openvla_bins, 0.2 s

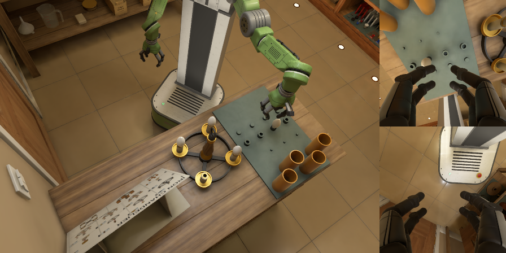R -214 -377 1698, -9 47 88, 92 38 -12, 70, tips 18 -43 147, 18 43 147, -18 43 147, -18 -43 147. L 333 -56 1204, -9 47 88, -98 10 -15, 29, tips 18 22 147, 18 -22 147, -18 -23 147, -18 23 147. Base. Camera 2029, 8 -47 -88

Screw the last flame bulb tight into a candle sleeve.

128 128 128 128 128 128 142 128 128 128 128 128 128 128 128 128 128 128 128 158 131 148 129 125 121 59 128 128 128 128 128 128 128 128 128 128 128 128 128 128 128
